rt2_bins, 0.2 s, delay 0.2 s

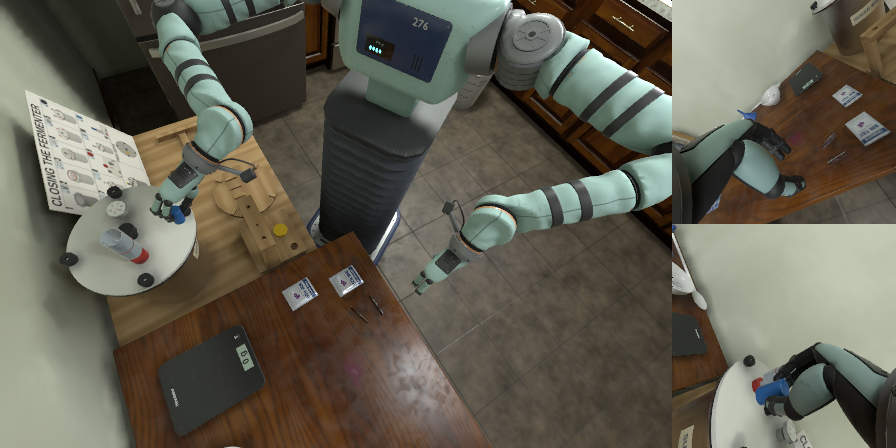R 591 -208 324, 32 -26 -91, 93 -12 36, 16, tips 12 22 104, 18 51 105, 3 50 106. L 411 289 223, 0 0 -100, -97 26 0, 32, tips 13 -17 104, 17 -61 105, 3 -62 105. Base. Camera 696 170 868, -41 -16 -90, -50 87 7

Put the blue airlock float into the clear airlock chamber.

0 154 113 141 131 133 141 253 129 129 128 128 127 128 128 128 128 128 128 128 128 128 128 151 128 128 128 128 128 128 128 128 128 128 128 128
